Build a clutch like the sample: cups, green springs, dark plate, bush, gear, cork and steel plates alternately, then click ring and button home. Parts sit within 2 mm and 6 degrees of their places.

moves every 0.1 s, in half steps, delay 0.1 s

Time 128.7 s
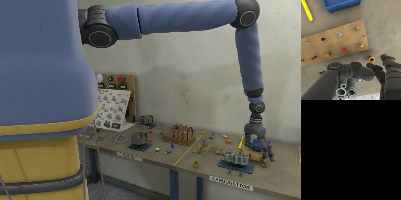C513 R631640526497600500564502423024t500531622i515596676m485559678e587463478

Rt500500502
R496502498t500501502
R494506498t500501503
R494506498t500500501
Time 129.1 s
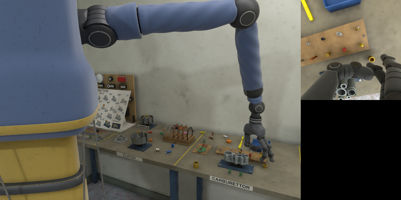C513 R631641526497600500564502423023t500532624i515596676m485559678e587463478

R494506498t500499498
R494506498t500499496
R494506500t500499497
R494506500
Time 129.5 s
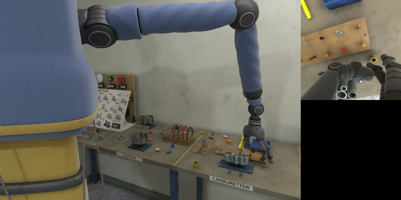C513 R630643526497600500564502423024t500531622i515596676m485559678e587464479

R496508500
R496508500t500500501
R496506500
R498506498t500501502
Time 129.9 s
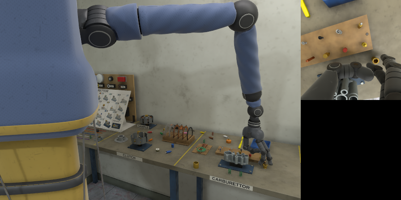C513 R630645526497600500564502423024t500531622i515596676m485559678e587466481

R498506498t500501502
R498506498t500501503
R498504498t500500501
R498502498t500499498
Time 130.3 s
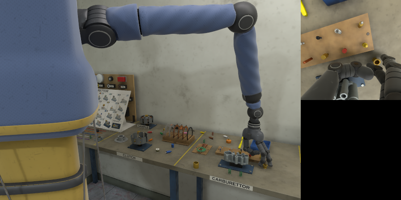C513 R630647526497600500564502423023t500532625i515596676m485559678e588467482

R496500496t500499497
R496500496t500499497
R498500496
Rt500499500
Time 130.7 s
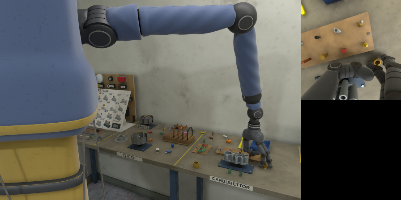C513 R630648526497600500564502423024t500531622i515596676m485559678e588468483

R498498496t500500501
R496500496
Rt500501502
R498496500t500501502
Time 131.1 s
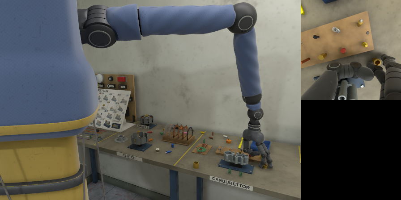C513 R630649525497600500564502423024t500531623i515596676m485559678e588468483

Rt500501502m500500499
hold
Rt500499498
Rt500499497
Rm500500501
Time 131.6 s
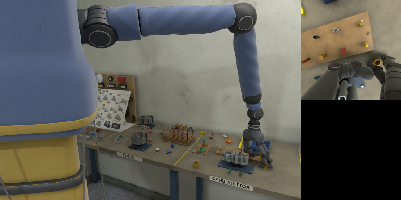C513 R630649526497600500564502423023t500532624i515596676m485558677e588468483

hold
R498494500
R498492502t500500501
hold
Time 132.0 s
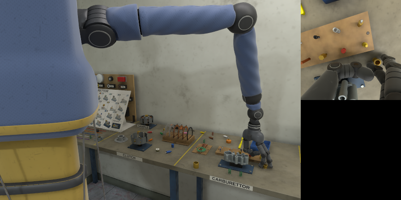C513 R630648526497600500564502423024t500531622i515596676m485559678e588468483

Rt500501502
Rt500501502
Rt500501503
Rt500500501i500492502m500506500
